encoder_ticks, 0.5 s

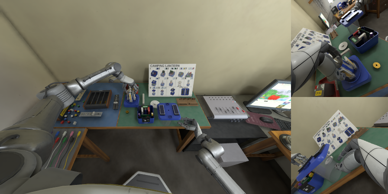R joints -10 36 -29 112 15 -3 92, 517 -182 72, 33 92 -21, 94 -34 0, 4, tips 16 36 134, 17 65 136, 7 47 80, -11 44 72. L joints 55 48 -49 81 98 -68 -50, 699 214 134, 0 0 -100, -13 99 0, 56, tips 13 -14 134, 26 -86 135, 7 -86 135, -11 -47 60. Torso joints 785. Base. Head 8 46. Camera 135 11 683, 69 10 -72, 14 -99 0
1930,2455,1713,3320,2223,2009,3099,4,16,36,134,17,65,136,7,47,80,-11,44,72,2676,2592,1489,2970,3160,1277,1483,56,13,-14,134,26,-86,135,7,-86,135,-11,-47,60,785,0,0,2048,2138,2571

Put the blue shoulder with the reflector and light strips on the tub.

1930,2455,1713,3320,2223,2009,3099,4,16,36,134,16,65,136,7,47,80,-11,44,72,2689,2603,1489,2981,3170,1270,1495,41,13,-32,131,25,-78,134,7,-77,133,-11,-47,60,785,0,0,2048,2138,2571
